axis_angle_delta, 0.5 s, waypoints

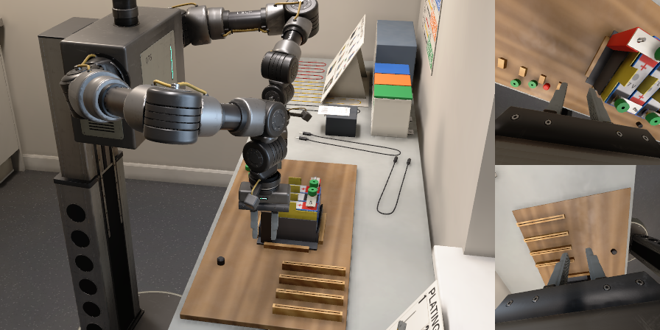R 497 -294 188, 0 0 -100, -99 -16 0, 31. L 424 129 147, 1 0 -100, 31 -95 0, 38. Base. Camera 798 -1446 1009, -25 84 -48, 96 28 -1

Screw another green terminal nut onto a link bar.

right position: 0.0 0.0 0.0
left position: -7.5 7.4 -4.1; rotation: -0.01 0.01 1.00 58.9
base: 0.0 0.0 0.0
